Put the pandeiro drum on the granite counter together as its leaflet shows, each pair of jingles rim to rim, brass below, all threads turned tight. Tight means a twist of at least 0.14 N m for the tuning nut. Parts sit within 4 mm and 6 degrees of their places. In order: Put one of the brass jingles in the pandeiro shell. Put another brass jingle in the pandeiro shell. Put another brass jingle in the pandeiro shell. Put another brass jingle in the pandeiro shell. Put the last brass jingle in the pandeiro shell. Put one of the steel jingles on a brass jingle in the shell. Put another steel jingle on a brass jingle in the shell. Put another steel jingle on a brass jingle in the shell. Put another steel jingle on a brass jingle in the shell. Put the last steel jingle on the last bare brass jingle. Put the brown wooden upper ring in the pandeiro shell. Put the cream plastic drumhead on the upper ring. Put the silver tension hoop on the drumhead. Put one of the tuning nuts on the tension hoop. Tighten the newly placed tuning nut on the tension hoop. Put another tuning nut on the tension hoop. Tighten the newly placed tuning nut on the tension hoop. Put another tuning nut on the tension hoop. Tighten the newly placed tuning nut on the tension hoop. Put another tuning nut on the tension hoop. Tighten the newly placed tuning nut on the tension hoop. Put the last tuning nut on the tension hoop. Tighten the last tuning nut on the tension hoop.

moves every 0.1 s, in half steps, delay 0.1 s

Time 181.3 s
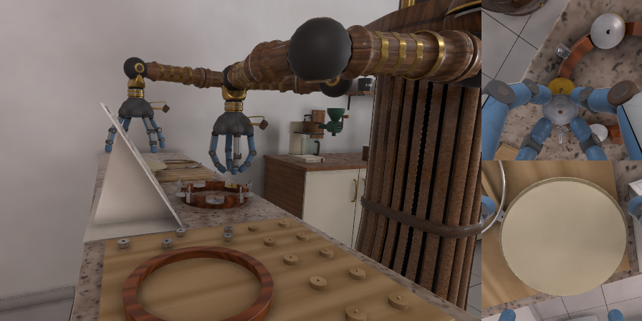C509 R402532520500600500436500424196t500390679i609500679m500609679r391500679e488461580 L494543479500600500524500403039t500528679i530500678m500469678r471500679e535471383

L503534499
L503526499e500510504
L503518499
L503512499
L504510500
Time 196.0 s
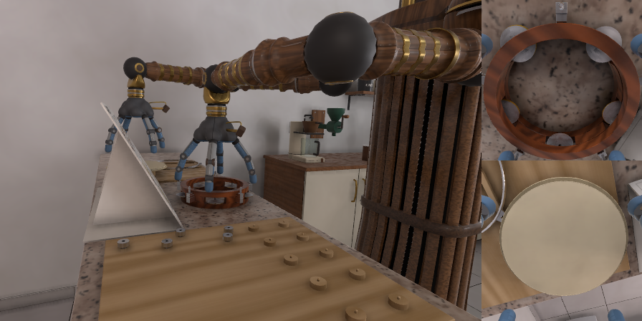C509 R402532520500600500436500424196t500390679i609500679m500609679r391500679e488460580 L482545458500600500496500400195t500614677i614500677m499386677r387500677e540472372

L522474455500470500500i509500494r491500494
L528484447500464500500t500503498
L530492446500464500500i502500499
L528494445500466500500e531500454
L529496443501466498500e533500455
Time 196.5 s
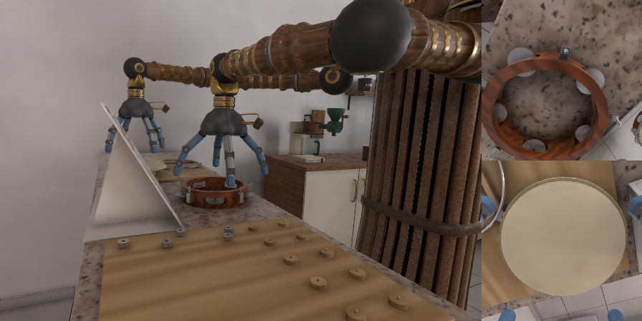C509 R402532520500600500436500423196t500390679i609500679m500609679r391500679e488460580 L488540446499600500526500403195t500624670i624500670m500376670r376500670e547469361

L531494444499466497500e534504456
L530494446499466497500e532500462
L528498445500466500500
L529496443500466500500
L531496444501466498500
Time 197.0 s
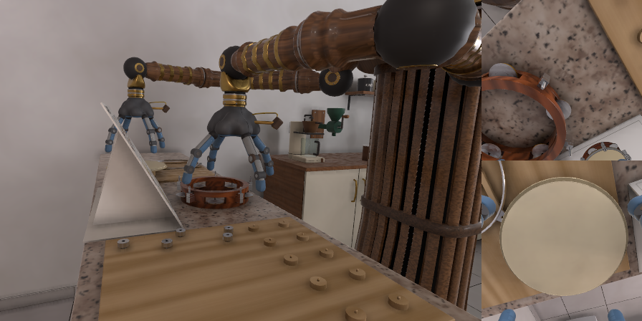C509 R402532520500600500436500424196t500390679i609500679m500609679r391500679e488461580 L496539430499600500557501418195t500624670i624500670m500376670r376500670e557469347

L531498444499466497500
L529500443498466499500e539500467
L528498445500466500500e545498463
L531498444500466500500e546504465
L531500444501466498500e544506469
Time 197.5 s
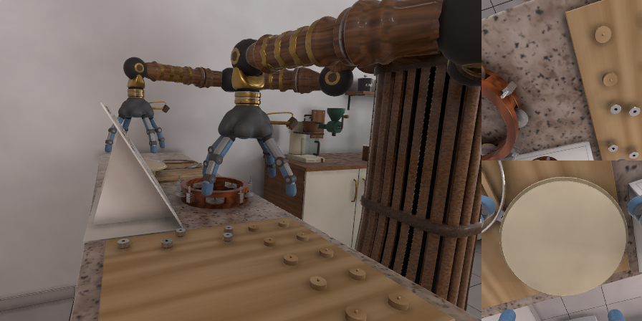C509 R402532520500600500436500423196t500390679i609500679m500609679r391500679e488461580 L503539415499600500581501441195t500624670i624500670m500376670r376500670e570470336

L529502443501464498500e546506470
L528504445498466499500e545508472
L528504445498466499500e547508472
L530506446500466500500e549506473
L530508446500466500500e551506474
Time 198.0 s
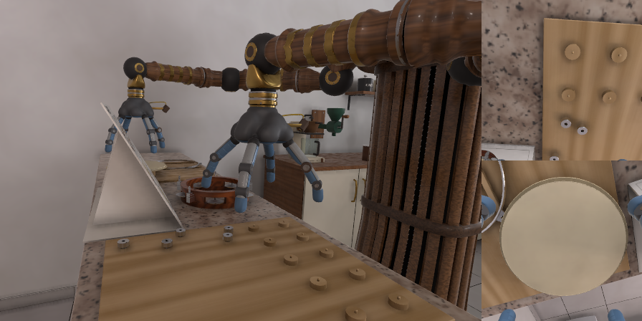C509 R402532520500600500436500423196t500390679i609500679m500609679r391500679e488460580 L511540399500600500596500472195t500624670i624500670m500376670r376500670e584472327

L531508444500466500500e552510477
L530508446501466498500e548508479
L530512446501466498500
L528512447498466499500
L526510450498464499500
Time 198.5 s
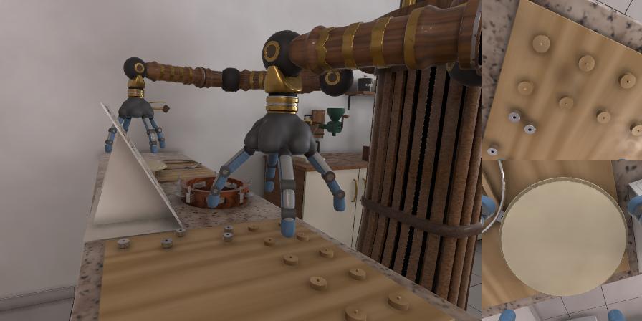C509 R402532520500600500436500423196t500390679i609500679m500609679r391500679e488461580 L519543384500600500600500506195t500624670i624500670m500376670r376500670e600474320

L523510458500464500500
L519508467500468500500
L515504476500474500500
L509502484500482500500
L505502493498490499500
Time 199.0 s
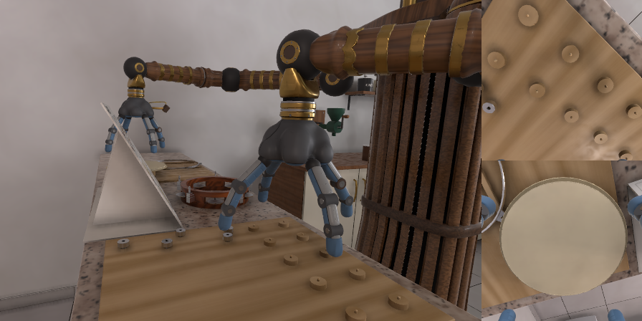C509 R402531520500600500436500424196t500390679i609500679m500609679r391500679e488461580 L524545374500600500593500536195t500624670i624500670m500376670r376500670e611477317

L503500499e490494502
Le496494500
hold
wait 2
Rt500498499i502500499m500502499r498500499
Rt500491495i509500496m500509496r491500496
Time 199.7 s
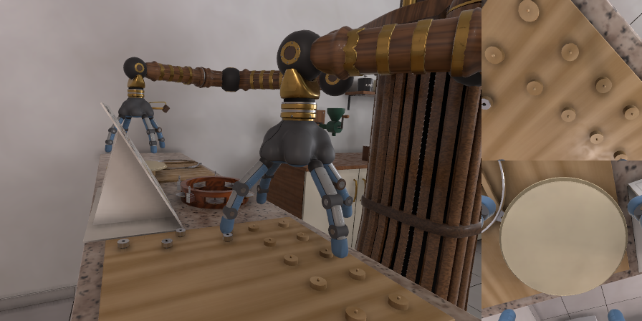C509 R402532520500600500436500424196t500390679i609500679m500609679r391500679e488461580 L524546374500600500592500538195t500624670i624500670m500376670r376500670e611476316

Rt500480488i519500490m500519490r481500490
Rt500477483i525500485m500525485r475500485
Rt500481485i521500486m500521486r479500486
hold
Rt500497497
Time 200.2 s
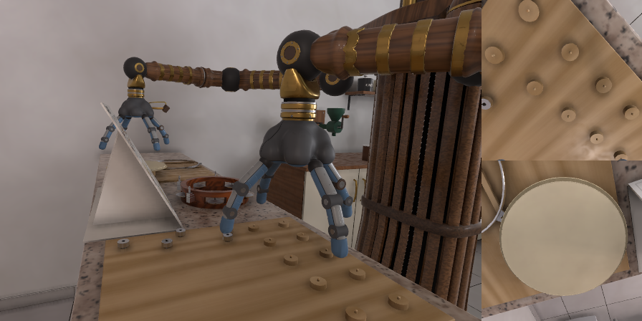C509 R402531520500600500436500424196t500366663i633500666m500633666r367500666e488461580 L524546374500600500593500538195t500624670i624500670m500376670r376500670e611476316

Rt500500499
hold
R504510500t500508507i494500503m500494503r506500503 Lt500493504i495500503m500504503r505500503
R506530501t500506506 Lt500487508i490500507m500509507r510500507
R508546501i494500503m500494503r506500503 Li489500507m500510507r511500507
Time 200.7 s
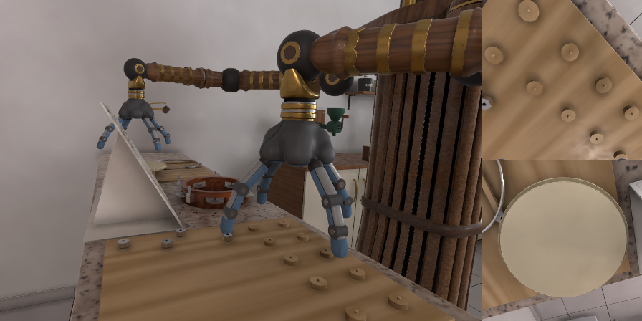C509 R402533520500600500436500424196t500367662i635500663m500635663r365500663e488461580 L524546374500600500593500538195t500620672i622500671m500378671r378500671e611476316

R506554501t500501500i499500501m500499501r501500501 Lt500491505i489500507m500511507r511500507
R503550499t500505502i493500504m500493504r507500504 Lt500493502i488500504m501513504r512500504
R503546499t500502501i498500501m500498501r502500501e495522487 Lt500494501i489500502m501512503r511500502
R504536500t500502501i497500502m500497502r503500502 Lt500496500i489500501m500511501r511500501
R504524502t500499500i501500499m500501499r499500499 Lt500497500i489500500m500511500r511500500
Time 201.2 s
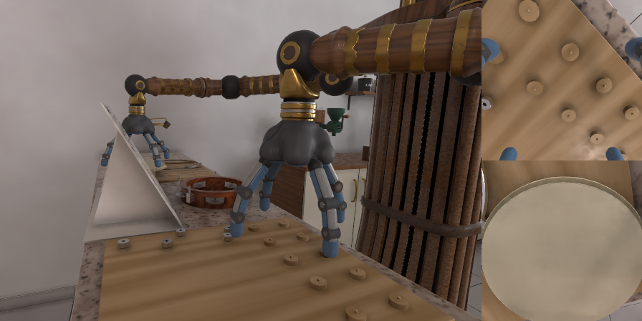C509 R402548520500600500436500423196t500372666i629500667m500629667r371500667e488469580 L524546374500600500593500538190t500605679i603500679m500396679r396500679e611476316

R502514501 Lt500495500i489500500m500511500r511500500
Lt500491500i490500500m500511500r511500500
Lt500490500i490500500m500511500r511500500
Lt500491500i489500500m500511500r511500500
Lt500492500i489500500m500511500r511500500
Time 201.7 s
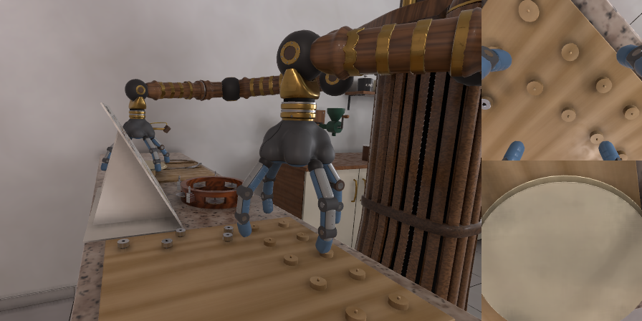C509 R402551520500600500436500423196t500371666i630500666m500630666r370500666e488471580 L524546374500600500593500538162t500594679i588500679m500413679r413500679e611476316

Lt500492500i489500500m500511500r511500500
Lt500491500i489500500m500511500r511500500
Lt500491500i489500500m500511500r511500500
Lt500490500i489500500m500512500r511500500
Lt500490500i488500500m500512500r512500500
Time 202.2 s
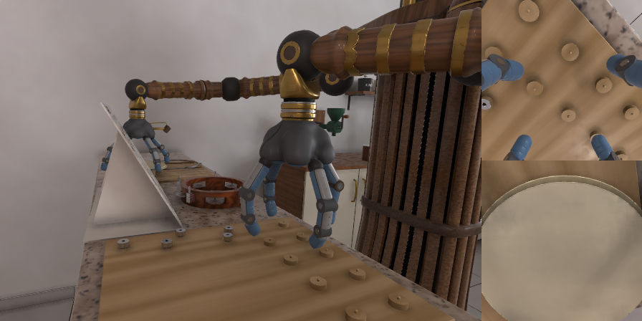C509 R402551520500600500436500424196t500371666i630500666m500630666r370500666e488471580 L524546374500600500593500538132t500581679i571500679m500429679r429500679e611476316

Lt500490500i488500500m500512500r512500500
Lt500491500i488500500m500512500r512500500
Lt500489500i487500500m500513500r513500500
Lt500488500i487500500m500513500r513500500
Lt500488500i487500500m500513500r513500500
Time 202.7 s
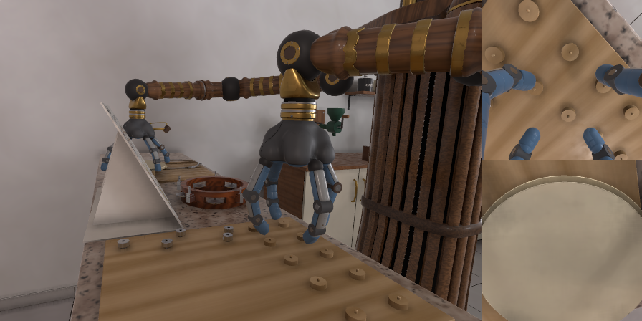C509 R402551520500600500436500424196t500371666i630500666m500630666r370500666e488471580 L524546374500600500593500538098t500565679i553500679m500447679r447500679e611476316

Lt500487499i487500499m500513499r513500499
Lt500487499i487500499m500513499r513500499
Lt500487500i487500500m500513500r513500500
Lt500488500i488500500m500512500r512500500
Lt500488500i488500500m500512500r512500500
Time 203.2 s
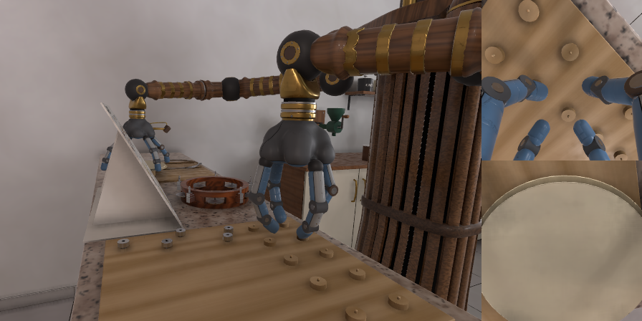C509 R402551520500600500436500424196t500371666i630500666m500630666r370500666e488471580 L524546374500600500593500538059t500545679i534500679m500466679r466500679e611476316

Lt500487500i494500500m500506500r506500500
Lt500488500i494500500m500505500r505500500
Lt500491500i499500500m500501500r501500500
Lt500498498i493500497m500507497r507500497
Rt500501501i498500501m500498501r502500501 Lt500498500i499500500m500501500r501500500
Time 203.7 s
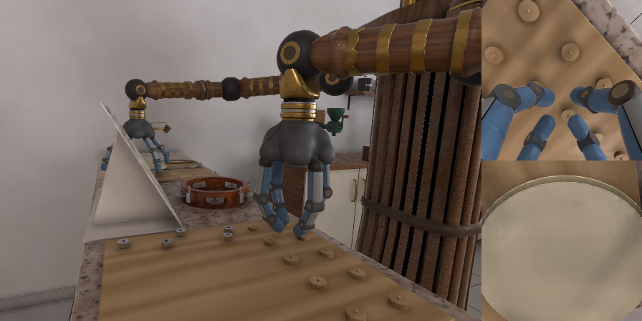C509 R402551520500600500436500424196t500371666i630500666m500630666r370500666e488471580 L524546374500600500593500538033t500527679i525500679m500475679r475500679e611476316

Rt500505504i495500504m500495504r505500504 Lt500498499i498500499m500502499r502500499
Lt500494499i494500498m500505498r505500498
Rt500505504i495500504m500495504r505500504 Lt500500501i501500501m500499501r499500501
Rt500504502i494500504m500494504r506500504 Lt500501500i499500500m500500501r500501500
Rt500503502i493500504m500493504r507500504 Lt500497499i496500498m500504498r504500498
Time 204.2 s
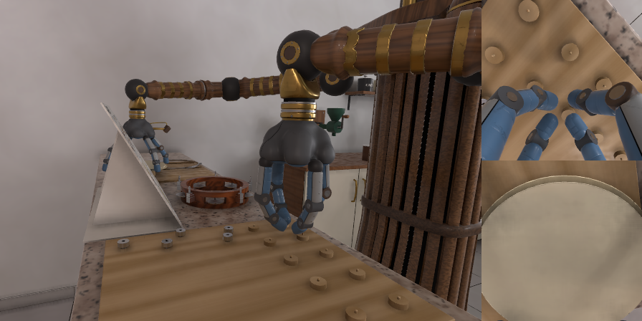C509 R402551520500600500436500424196t500377670i624500670m500624670r376500670e488471580 L524546374500600500593500538026t500525678i521500678m500479678r479500678e611476316

Rt500503502i494500504m500494504r506500504 Lt500498501i502500501m500498501r498500501
Ri495500503m500495503r505500503 Lt500499501
Rt500503502i496500503m500496503r504500503 Lt500501501i505500502
Rt500503502i495500503m500495503r505500503
Rt500503503i500500499m500500499r500500499 Lm500499500
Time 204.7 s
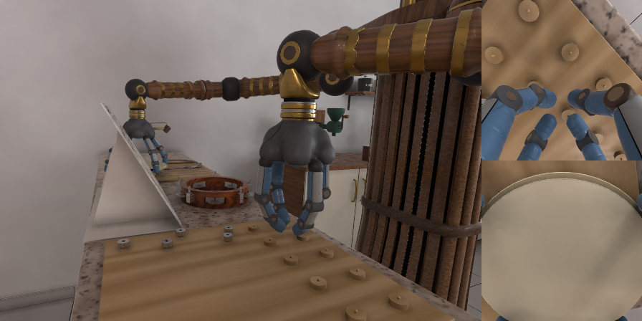C509 R402550520500600500436500424196t500381673i618500674m500618674r382500674e488471580 L524546374500600500593500538027t500524679i523500679m500477679r477500679e611476316

Rt500504502i500500499m500500499r500500499
Rt500501500i496500502m500496502r504500502
Rt500504501i489500505m500489505r511500505
Rt500507502i482500507m500482507r518500507
Rt500510504i480500507m500480507r520500507
hold
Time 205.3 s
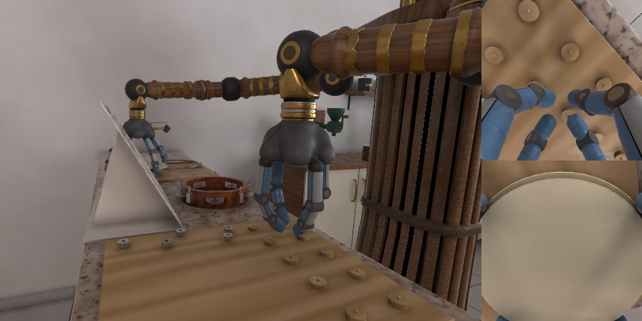C509 R402550520500600500436500424196t500383674i616500675m500616675r384500675e488471580 L524546374500600500593500538028t500524679i524500679m500476679r477500679e611476316

R504494502m500482506
R504484500
R506466501500498500500i482501506r519501506
R514452502500496500500
R543458506500494500500e513478530
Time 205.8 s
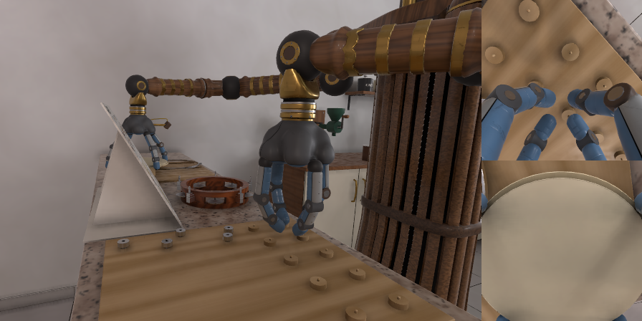C509 R403545520500600500436500423196t500383675i616499675m500615676r384499675e489469581 L524546374500600500593500538028t500524679i524500679m500476679r477500679e611476316

R575472513501492498500e527486553
R598484516501492498500e537496566
R607492516499494497500e542500568
R610496508499494497500e538502558
R610496498499492497500e534502547
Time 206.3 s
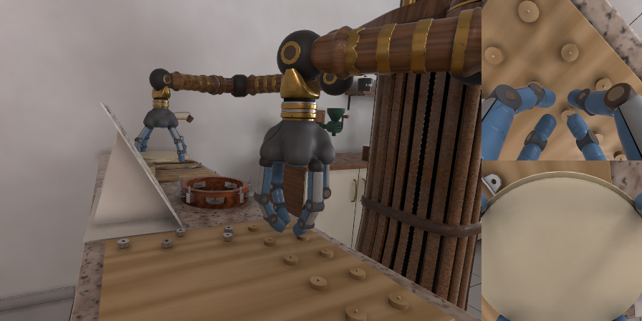C509 R426540524499600500441500419196t500383675i616499675m500615676r384499675e498465597 L524545374500600500593500538028t500524679i524500679m500476679r477500679e611476316

R606498481499492497500e522502529
R601496463499494497500e511502514
R594498445502494496500e494502493
R586498433502492496500e483502479
R578500421499492497500e471506461
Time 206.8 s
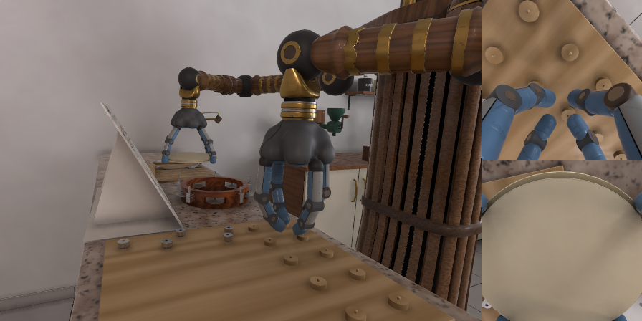C509 R453540514499600501447500415196t500383675i616499675m500615676r384499675e504465606 L524546374500600500593500538028t500524679i524500679m500476679r477500679e611476316

R570498415499492497500e464502452
R569500412499492497500e461508444
R566498413499494497500e460508437
R566502413498494499500e461510435
R568504414498492499500e461512429
